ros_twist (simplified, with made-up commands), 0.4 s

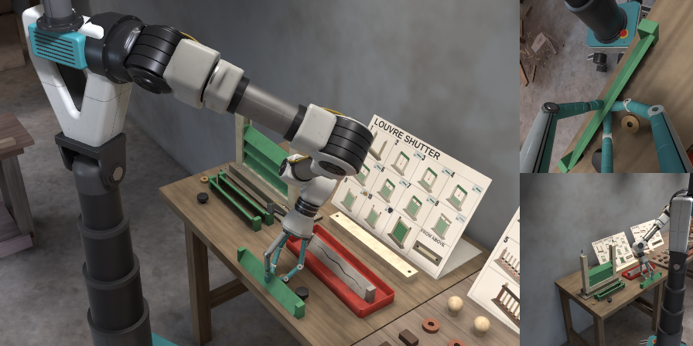R 215 -352 25, -46 20 -87, 80 -34 -50, 2, tips 0 -10 198, 4 5 197, -4 5 198. Base. Camera -870 -965 1206, 71 42 -56, 52 -86 0

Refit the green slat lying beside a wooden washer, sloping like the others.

twist: {linear: {x: 0.001, y: 0.000, z: 0.017}, angular: {x: 0.00, y: 0.00, z: 0.00}}
gripper: {position: 0.007}
thumb: {thumb_x: 0.000, thumb_y: 0.000, thumb_z: 0.000}
index: {index_x: 0.004, index_y: -0.002, index_z: 0.000}
middle: {middle_x: 0.000, middle_y: -0.004, middle_z: -0.002}
cmd_vel: {linear: {x: 0.000, y: 0.000}, angular: {z: 0.000}}
